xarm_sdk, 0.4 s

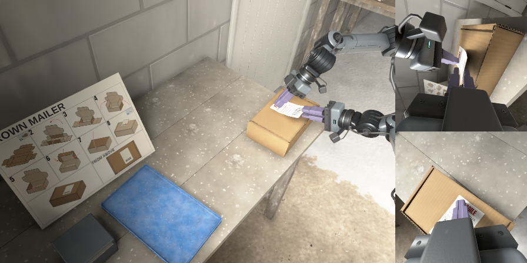R 363 2 878, 33 42 -85, 72 -69 -6, 0. L 260 -8 890, 94 0 -34, -34 0 -94, 12. Base. Camera 83 852 1630, 41 -53 -74, -77 -63 3
right.set_servo_cartesian([362.6, 2.3, 878.0, -176.1, -32.0, 44.0])
right.set_gripper_position(0)
left.set_servo_cartesian([260.2, -7.6, 890.2, -110.0, -0.3, -90.0])
left.set_gripper_position(111)
base.move(0.0, 0.0, 0.0)

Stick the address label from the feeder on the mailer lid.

right.set_servo_cartesian([362.7, 2.4, 875.2, -176.1, -31.9, 44.0])
right.set_gripper_position(1)
left.set_servo_cartesian([218.6, -7.1, 863.5, -110.0, -0.2, -90.0])
left.set_gripper_position(3)
